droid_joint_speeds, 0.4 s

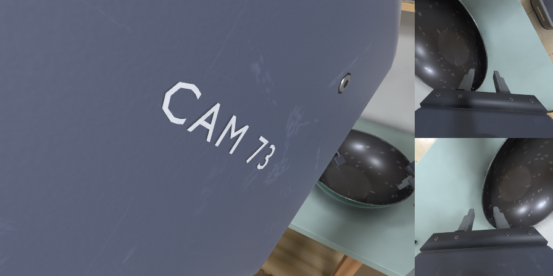R joints 12 44 0 62 -11 57 25, 643 -331 121, 25 12 -96, 54 81 24, 44. L joints -34 62 -11 57 -13 56 78, 621 -76 119, 26 -8 -96, -66 71 -24, 44. Torso joints 528. Base. Camera -37 -104 746, 64 38 -67, 51 -86 0

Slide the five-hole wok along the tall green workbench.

[0.00, 0.10, -0.02, 0.06, -0.01, -0.17, 0.03, 0.60, 0.03, 0.12, -0.01, -0.01, 0.00, -0.12, 0.01, 0.60, 0.000, 0.000, 0.000, 0.000]
